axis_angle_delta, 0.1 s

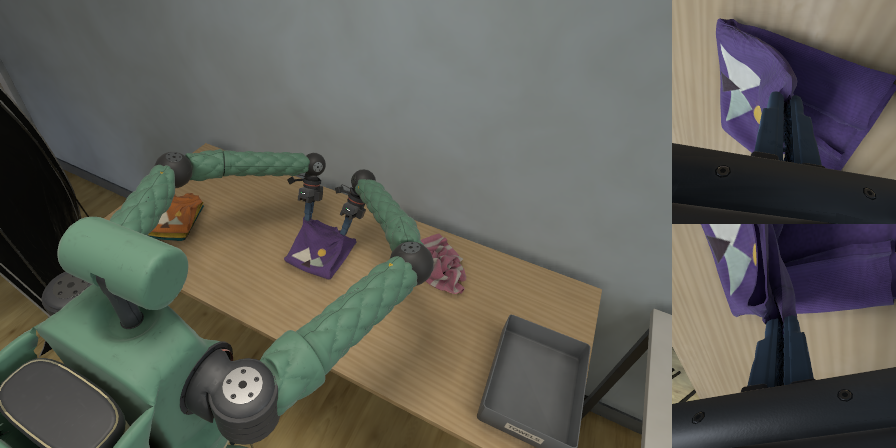R 887 -38 126, -43 12 -89, 90 2 -43, 3. L 888 121 123, -43 -11 -89, 90 -3 -43, 4. Base. Camera -180 -585 1332, 63 34 -70, 49 -87 1

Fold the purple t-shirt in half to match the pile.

right position: 3.3 0.0 -2.8; rotation: -0.08 0.98 0.18 3.1; gripper: 0.0
left position: 3.2 0.0 -2.7; rotation: 0.07 0.99 -0.09 3.3; gripper: 0.1
base: 0.0 0.0 0.0
